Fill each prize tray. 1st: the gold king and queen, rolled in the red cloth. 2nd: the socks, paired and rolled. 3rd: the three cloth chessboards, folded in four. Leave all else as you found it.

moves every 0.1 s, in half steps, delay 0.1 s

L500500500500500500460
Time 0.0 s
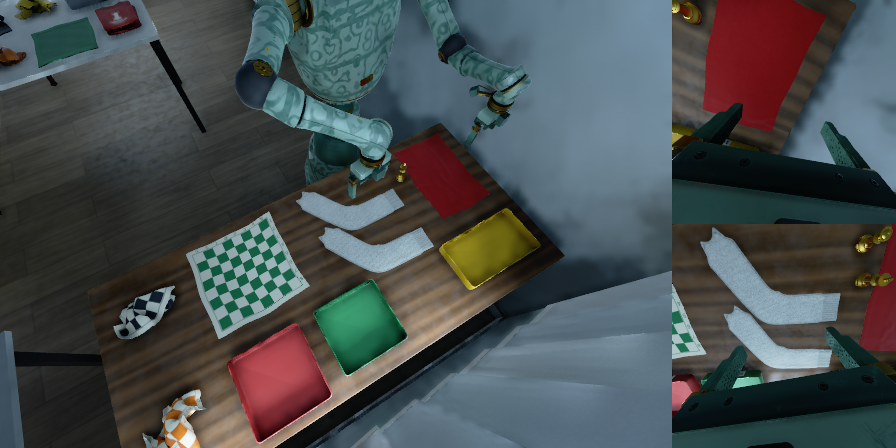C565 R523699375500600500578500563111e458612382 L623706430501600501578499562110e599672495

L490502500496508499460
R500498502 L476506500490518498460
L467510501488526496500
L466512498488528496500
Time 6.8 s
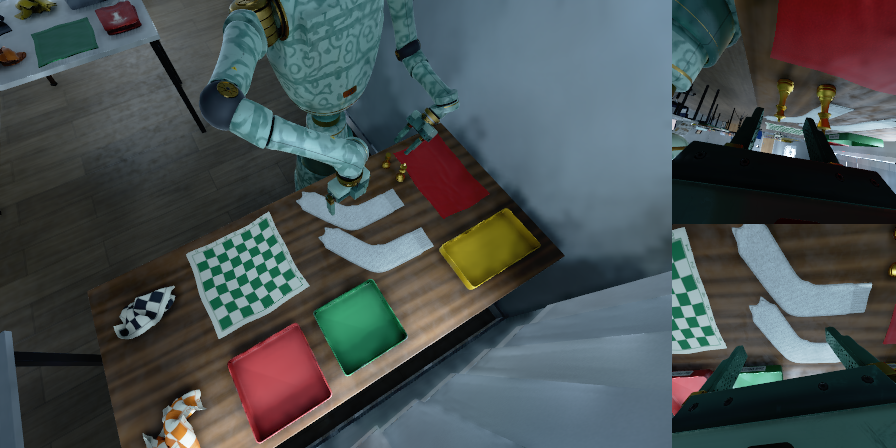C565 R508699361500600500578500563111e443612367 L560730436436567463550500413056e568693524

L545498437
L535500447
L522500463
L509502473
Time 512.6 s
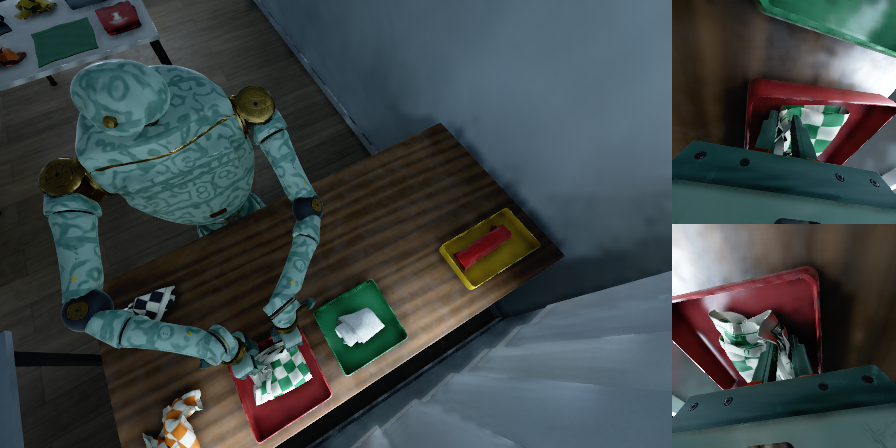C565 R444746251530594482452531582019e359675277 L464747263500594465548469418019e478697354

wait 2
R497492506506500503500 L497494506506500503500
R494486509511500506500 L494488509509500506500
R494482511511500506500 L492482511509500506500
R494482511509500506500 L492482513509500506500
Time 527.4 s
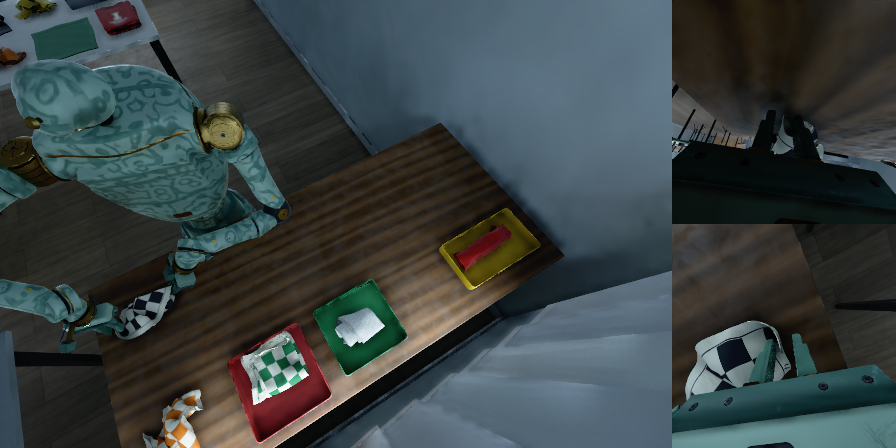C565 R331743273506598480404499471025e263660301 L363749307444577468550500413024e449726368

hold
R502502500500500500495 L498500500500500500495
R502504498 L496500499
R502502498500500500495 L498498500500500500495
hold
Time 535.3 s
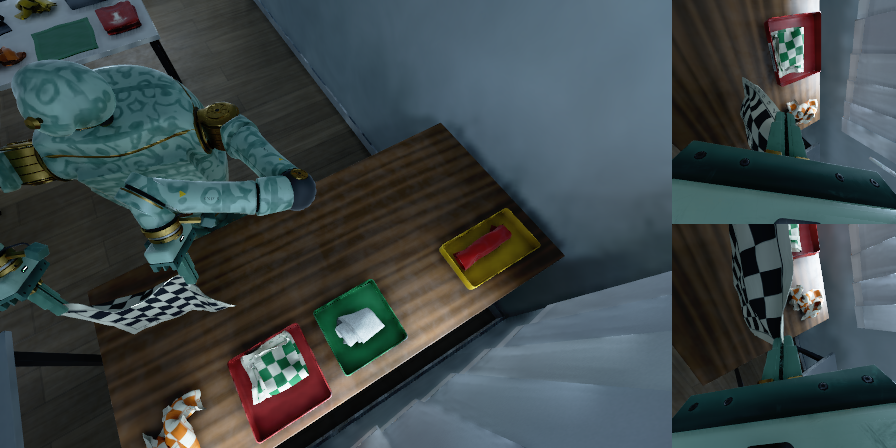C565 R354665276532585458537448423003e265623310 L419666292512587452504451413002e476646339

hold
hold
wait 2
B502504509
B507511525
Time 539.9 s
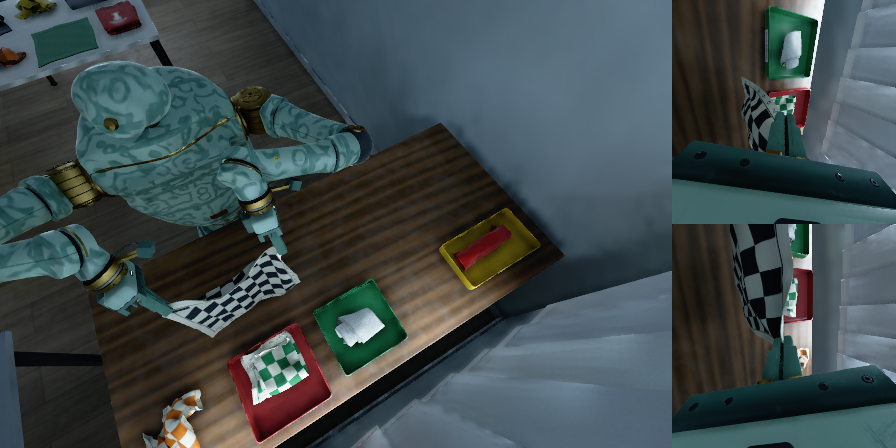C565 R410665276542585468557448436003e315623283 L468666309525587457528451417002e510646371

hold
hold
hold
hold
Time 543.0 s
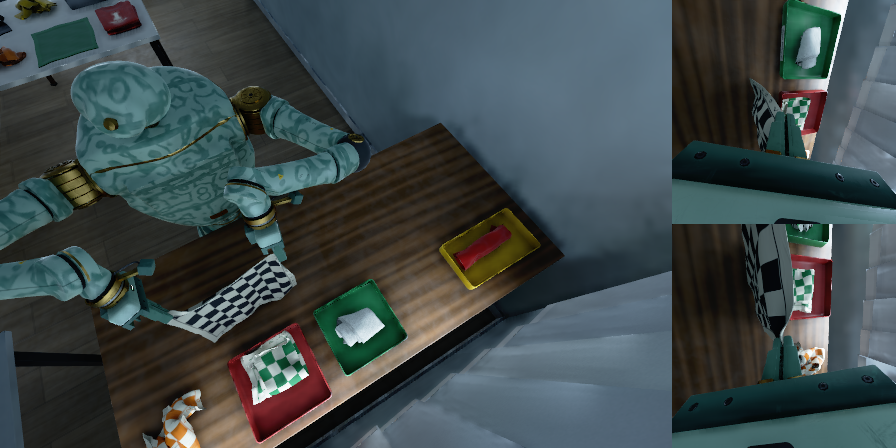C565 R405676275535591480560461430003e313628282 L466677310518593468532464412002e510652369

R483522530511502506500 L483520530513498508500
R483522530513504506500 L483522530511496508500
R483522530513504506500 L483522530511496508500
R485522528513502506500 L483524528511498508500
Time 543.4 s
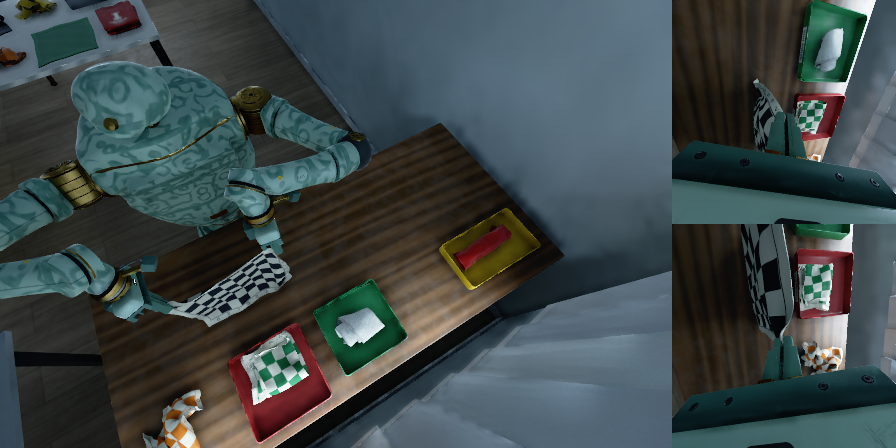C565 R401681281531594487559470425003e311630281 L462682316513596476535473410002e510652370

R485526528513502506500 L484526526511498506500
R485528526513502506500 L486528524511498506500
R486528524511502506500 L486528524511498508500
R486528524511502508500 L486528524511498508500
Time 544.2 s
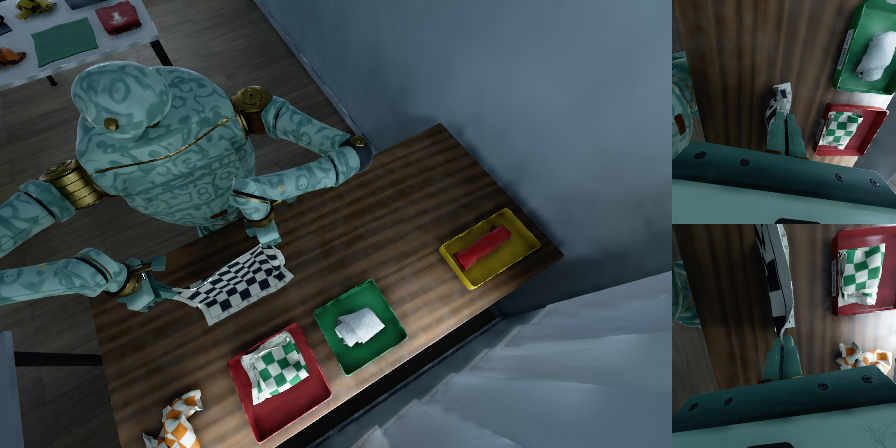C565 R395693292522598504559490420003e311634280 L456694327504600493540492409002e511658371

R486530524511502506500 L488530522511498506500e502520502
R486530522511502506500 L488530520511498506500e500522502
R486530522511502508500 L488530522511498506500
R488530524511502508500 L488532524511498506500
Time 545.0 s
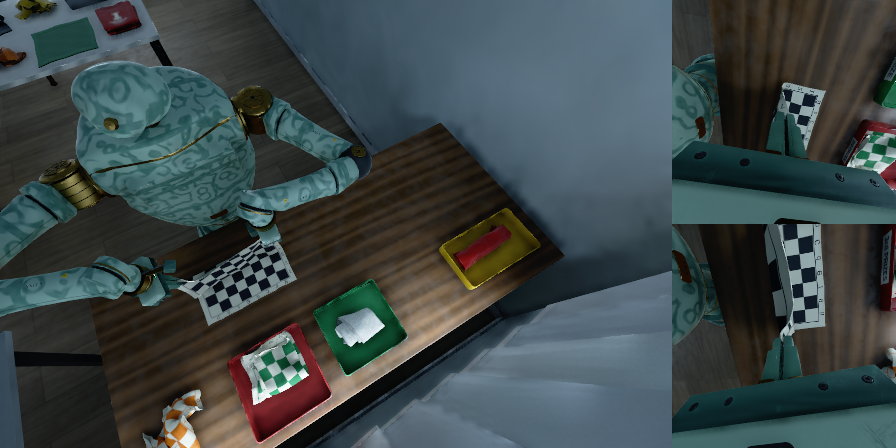C565 R390706301513597519556508418003e312641278 L451707336495600508543509410002e511667372

R488528520509502506500 L488530520509498506500
R492518513505500505500 L494516513505498505500
L497504506
hold
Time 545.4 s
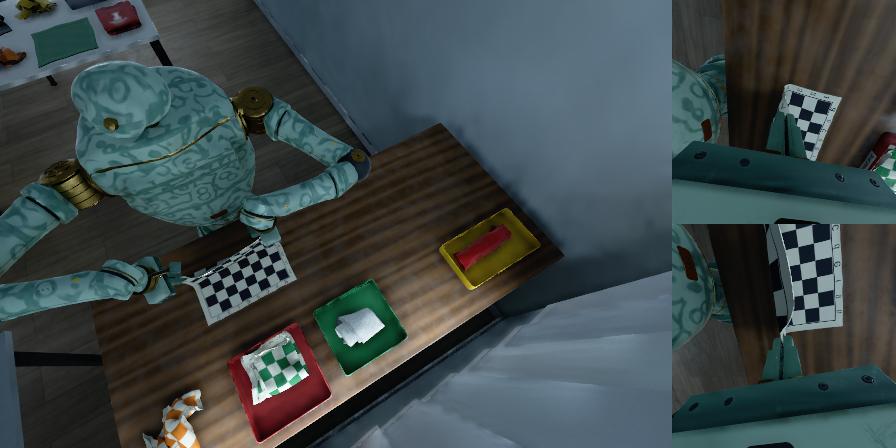C565 R388711304509596525555516418003e313644277 L449713340491599515543517412002e511671374

hold
hold
hold
hold
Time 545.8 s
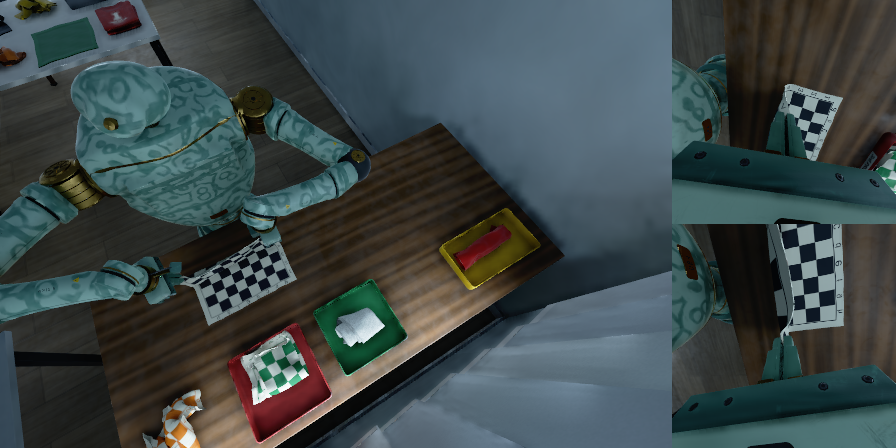C565 R388711304509596525555516418003e313644277 L449713340491599515543517412002e511671374

hold
hold
hold
hold
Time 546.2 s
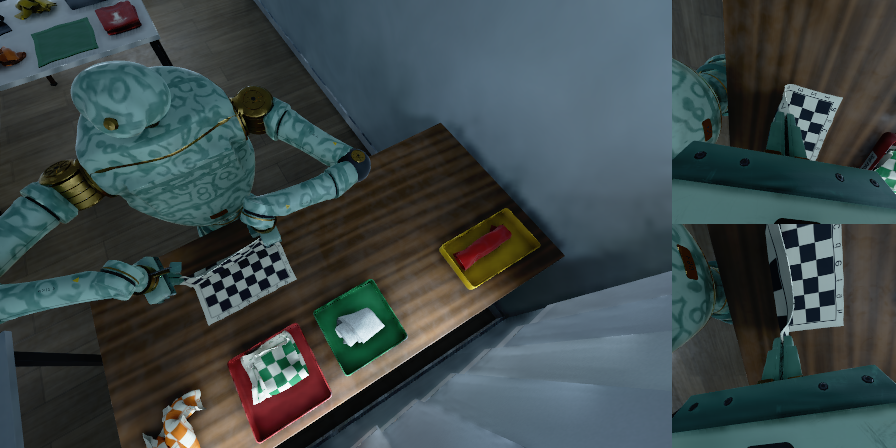C565 R388711304509596525555516418003e313644277 L449713340491599515543517412002e511671374

hold
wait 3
R501514494504502503500 L503514492506498501500
R504530487509504506500 L509530485510496504500e492528497
R507536483509506506500 L512536480510496504500e492534499
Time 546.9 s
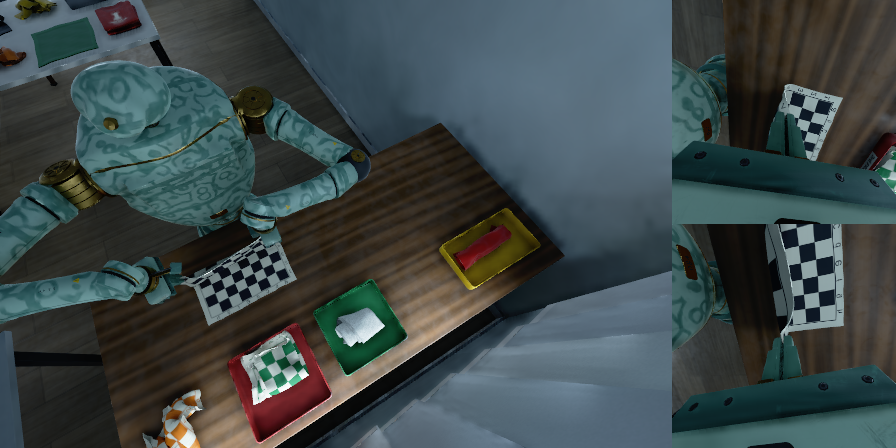C565 R388713304508596527554518418003e314646276 L449715339490598517544520412002e510674373

R507534483507504505500 L512534478508496503500
R507532481505502505500 L512530478506496503500
R510532479506502503500 L514532478504498503500
R512532476506500503500 L514532476504500503500
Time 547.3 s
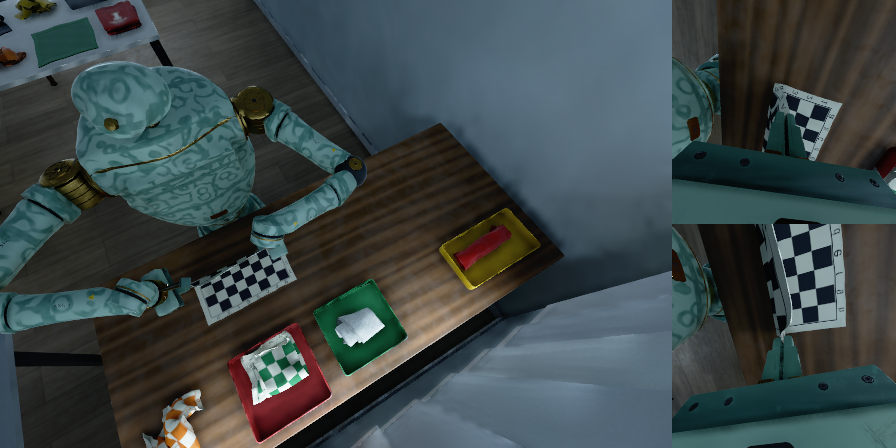C565 R390721299505595532551525418003e318649274 L452722334487597523546526415002e509679373

R512532476506500503500 L515532474506500503500
R510530477504500503500 L515530474504500503500
R510530477504500503500 L514530476504500503500
R512532478504502503500 L514530476
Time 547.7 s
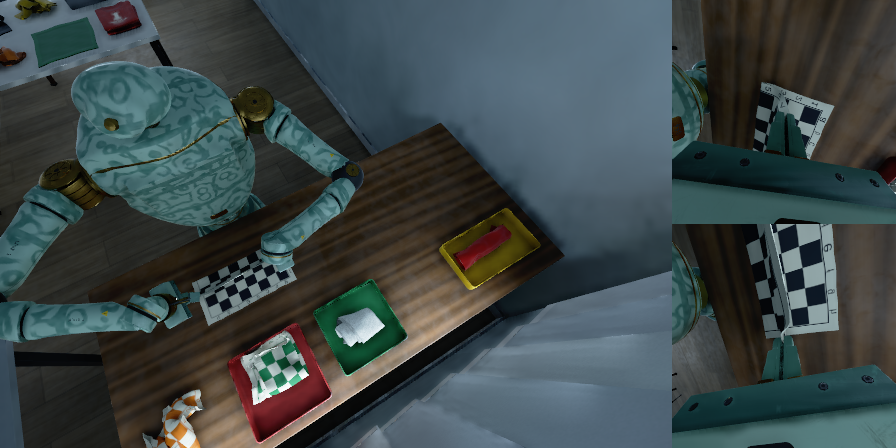C565 R392727295503593536551529419003e322652273 L455729329485595526545530416002e507683372

R512532476 L515532474502500500500
R512530476502502502500 L515532474502500502500
R512530478502504502500 L515530474502500502500e481526493
R512532478502504502500 L516530474
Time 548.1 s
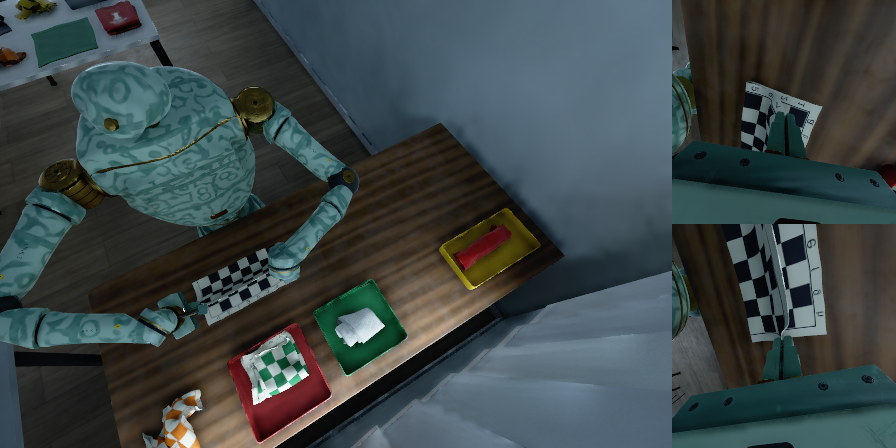C565 R395734289502592538549532419003e326656272 L458736323484594528544533417002e504687370

R510532477502502502500 L515530474502500500500
R510530475 L515530474
R512530478 L512530478
R508518487 L508518487
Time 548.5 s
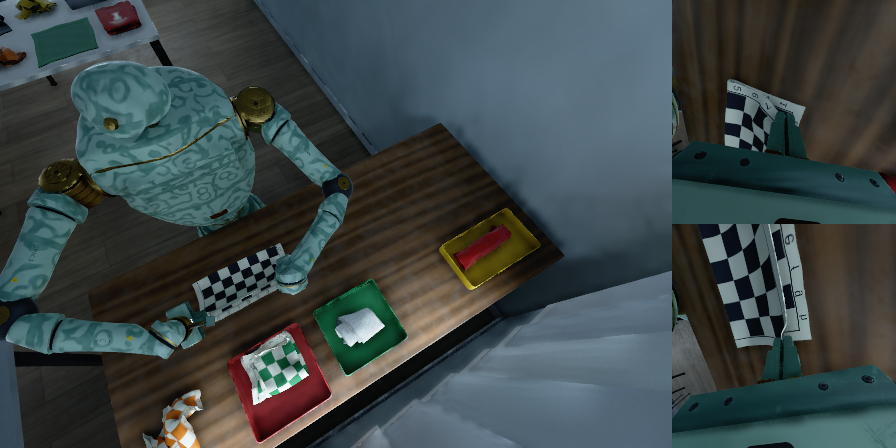C565 R398742283501592540547535419003e333661271 L462743317483594530544535417002e498692367

hold
hold
L500500502
hold
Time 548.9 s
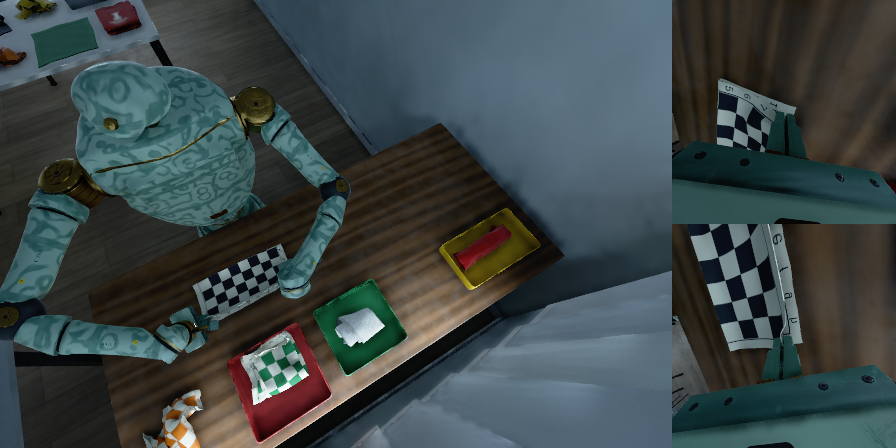C565 R398744283501592539547534419003e333662271 L462745316483594530544534417002e498692367

hold
R500504500 L500504502
R498512500 L497510504
R498516500 L497514504
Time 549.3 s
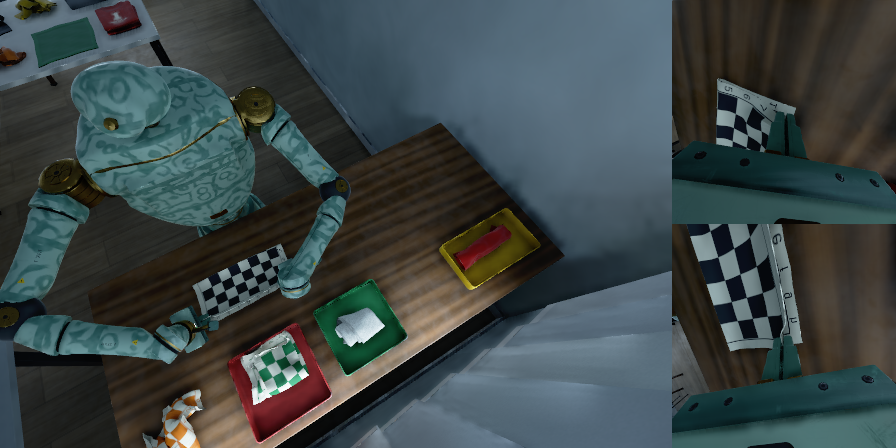C565 R398744282501592539547534419003e333662272 L462746316483594530544534417002e498693367

R498514498 L499514504
hold
hold
hold
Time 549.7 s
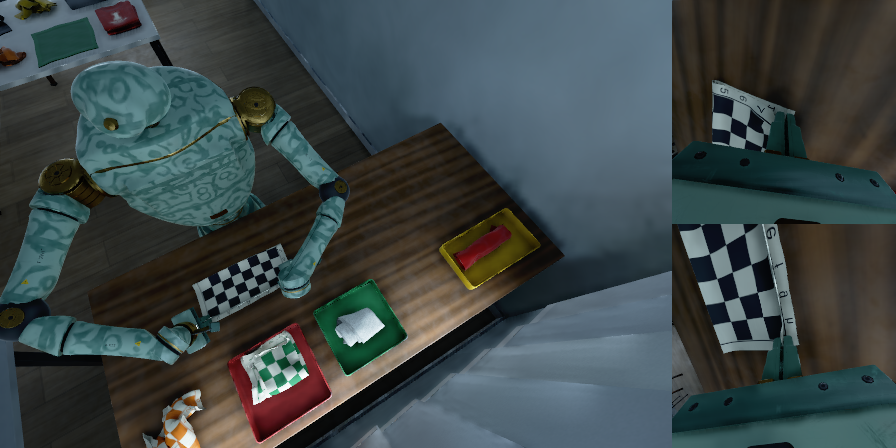C565 R398747282501592539547534419003e334663272 L462748316483594530544534417002e497695367

hold
R505500495500500500518 L503500494500500500518
R508500489 L506500489
hold
R500498498 L502498498
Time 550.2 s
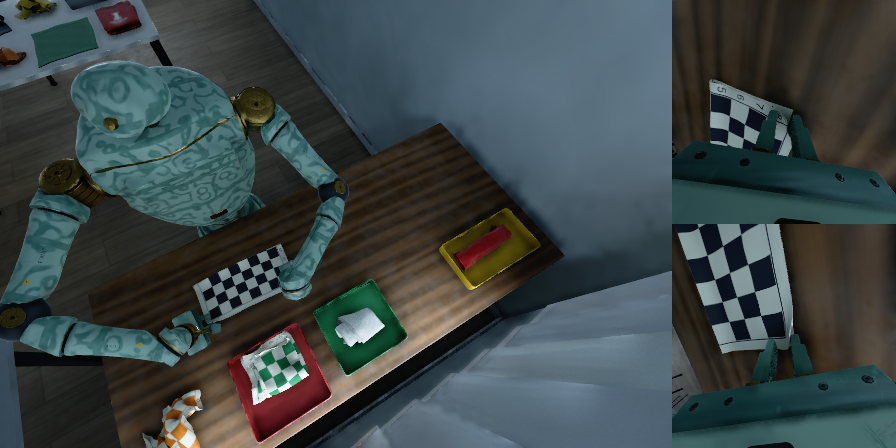C565 R399747280501592540547534419021e335664271 L463748315483594530544535417020e497694366

hold
R500498500
hold
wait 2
R504496488496500499500 L508496489496500497500
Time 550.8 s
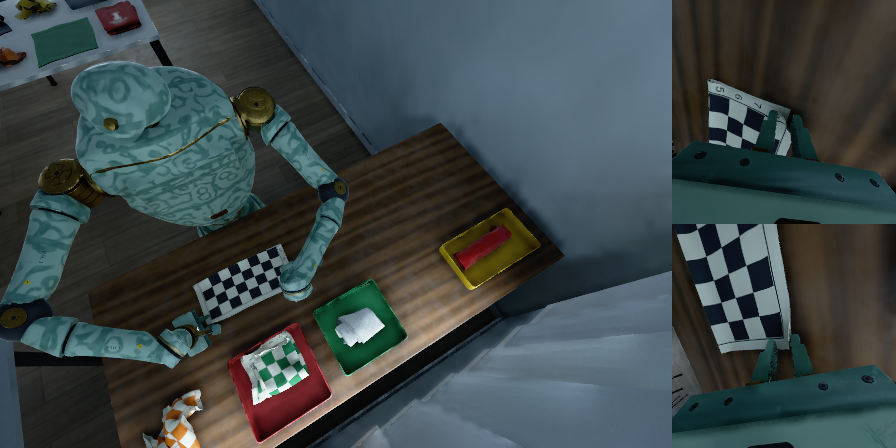C565 R399747280501592540547534419021e335664271 L463748315483594530544534417020e497694366

R510492477494500497500e508488499 L515492480494500497500
R512488476490500496500 L516486478491500494500
R510484479487500496500 L513484482489500494500
R507480483485500495500 L511482486487500492500
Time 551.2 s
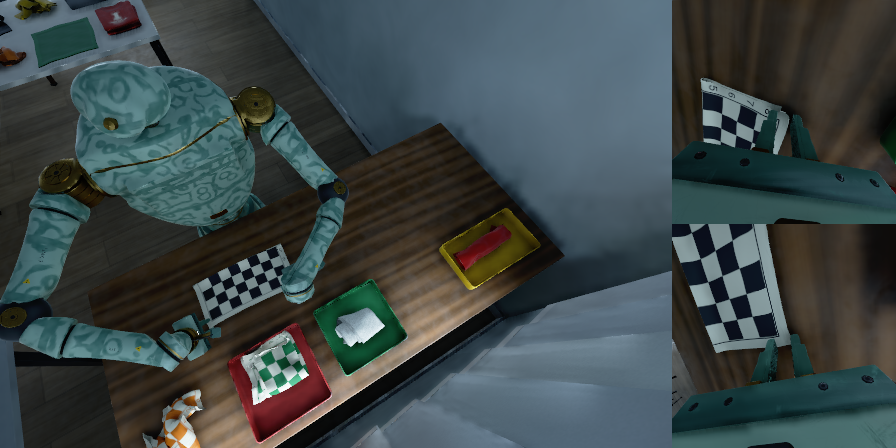C565 R401745276503594534548529417021e336661271 L466746311486596525545529415020e497693366

R507478485485500495500 L510478488485500491500
R504476488484500497500 L506474491487498492500
R503472496486502500500 L503472496489496492500
R502470500486504498500 L502472500489496492500e511496510
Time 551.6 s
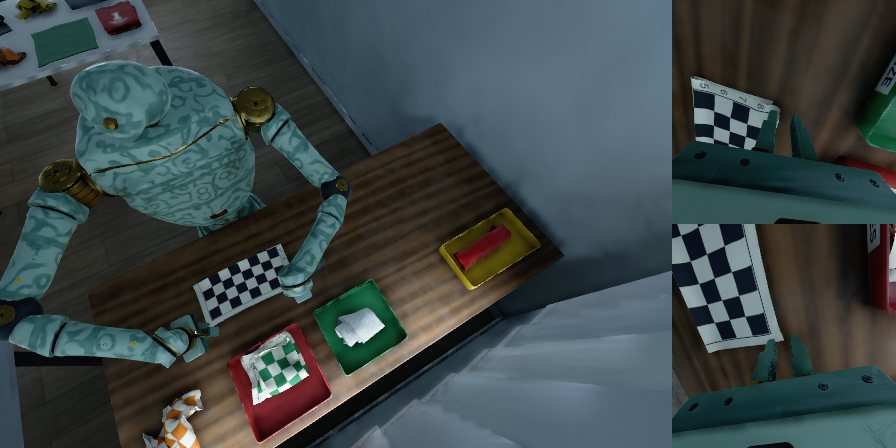C565 R403740273505597523548518414021e334656271 L468741308491598516547518414020e499691367

R500472500486504498500 L500474500489496494500
R500484500 L500484500492496497500
R500494500
hold
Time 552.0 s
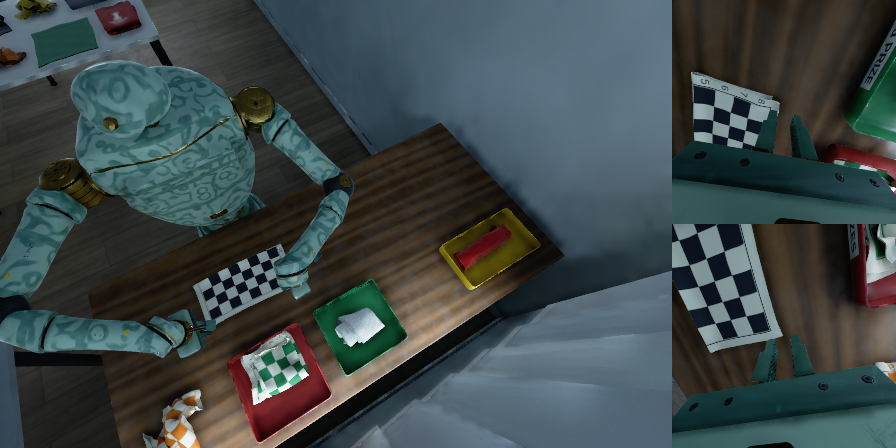C565 R403736273507599516547511412021e332653272 L468737308495599509550510414020e501690369

hold
R498496500498512502515 L474492510498486498515
R498492498495526505500 L450486518496472497500
R496490497495532507500 L440486520494468499500
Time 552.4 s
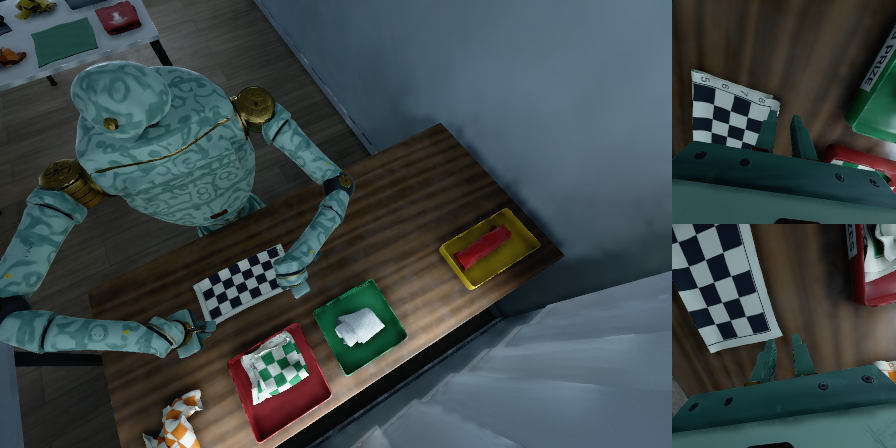C565 R403735272507599515541511409036e332653272 L465736309495600507556509418035e501689368

R496492499495532507500 L440488518494466499500
R498494500495530505500 L442488517494466499500
R498494498495530505500 L441488514494466499500
R498492500495532507500 L441490514496466499500
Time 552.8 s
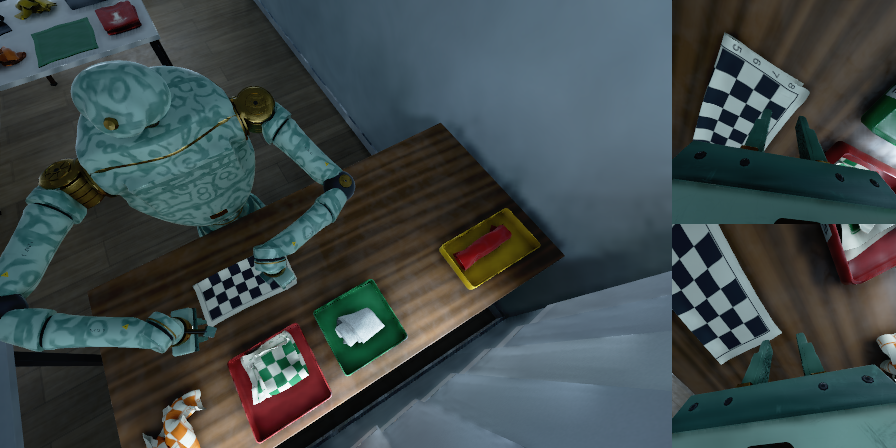C565 R402734272505599510521509403036e332652272 L453734312495600502573505432035e501688367

R498494500495532507500 L443492513496466499500
R498496500497530508500 L443494511494466499500
R498496500497530508500 L444496509494466499500e478500474
R498496500495532505500 L442498508496466499500e474500471
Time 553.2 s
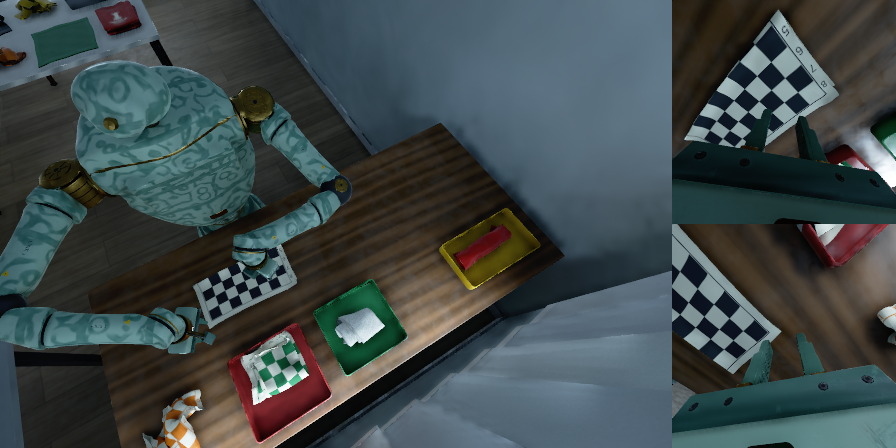C565 R402733272502600506497506400036e334651272 L441732315497600496588501453035e498686363

R498498500495532505500 L444500509496466499500e471496467
R498498500495530507500 L444500509498466500500e469492466
R498498500495530507500 L444500507498466500500
R498498502497532506500 L442502506498466500500
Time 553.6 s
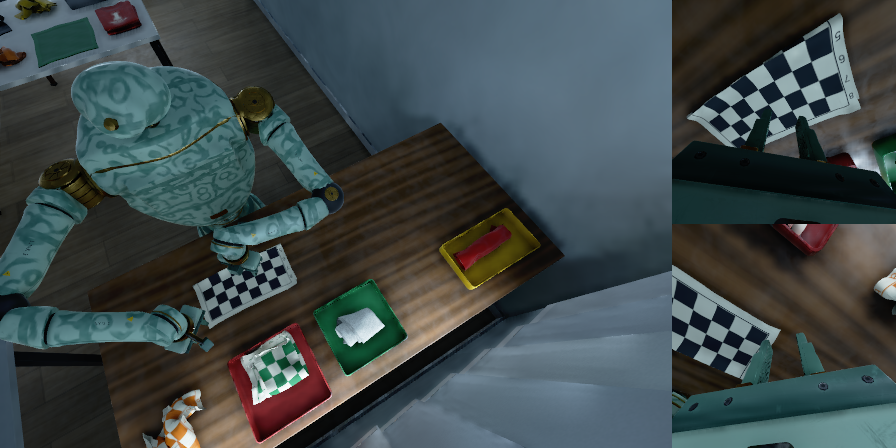C565 R402732271497600502471501404036e336650272 L427732317499600493598499480035e490685354

R497500504501532504500 L442504506498466502500
R499502506502532502500 L442504505498464502500
R499502506502532502500 L442506505500464500500
R499502508504532503500 L441506500500466500500e448498469
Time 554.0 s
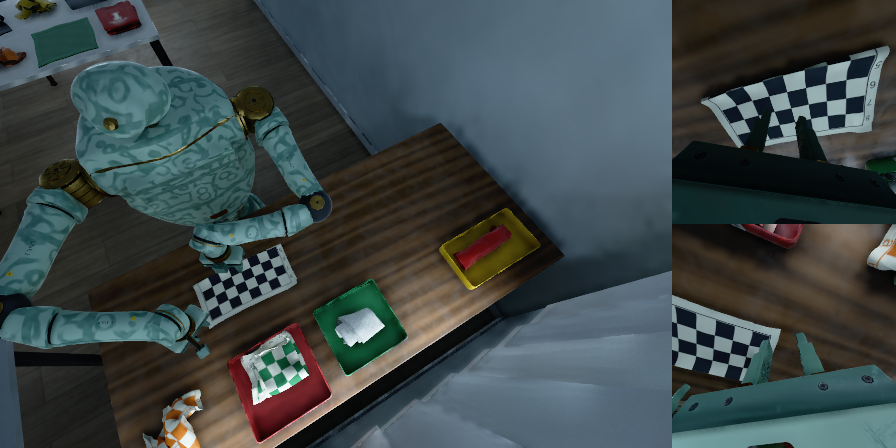C565 R401733272495600503451500413036e336651271 L416733318501600491600499503035e483683348

R500504510504532503500 L442508496498466502500
R500506512502530502500e506504499 L442510492498466502500
R500506514502530502500e502502500 L441510486498468500500
R497508516502532502500 L439512480498472500500
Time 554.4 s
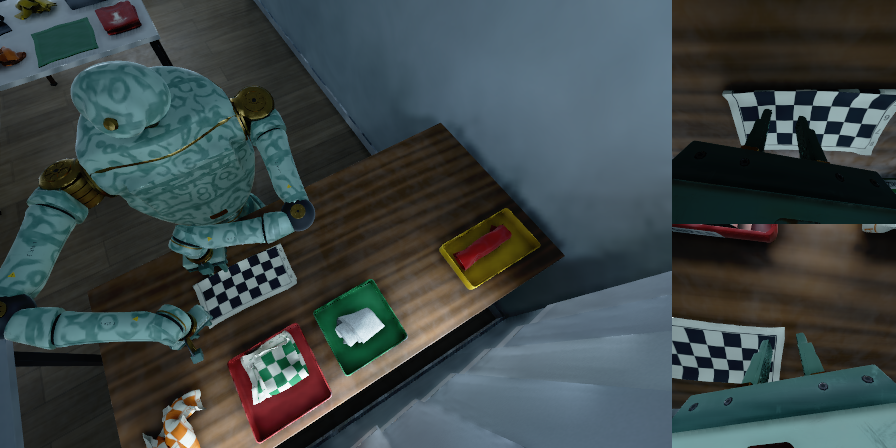C565 R401734274494600506430500429036e337652271 L402736316504600491595499531035e468682340

R497512520502532502500 L436518473498474500500
R492526533502528502500 L431526464500478502500
R491536543502524502500 L432530460500484502500e422524493
R493526531500514500500 L456520474498492502500
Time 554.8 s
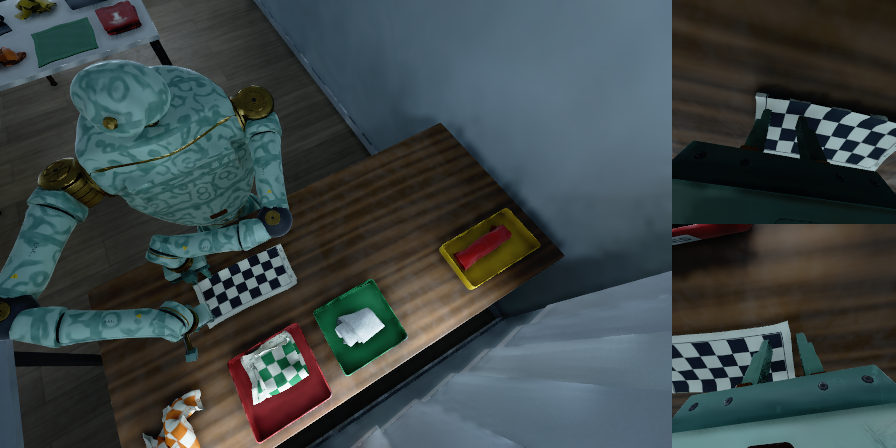C565 R400738280494599509415500447036e336657271 L388740310505600492588499548035e451684337

R496508513 L485506491
hold
L502500500500500500500
hold
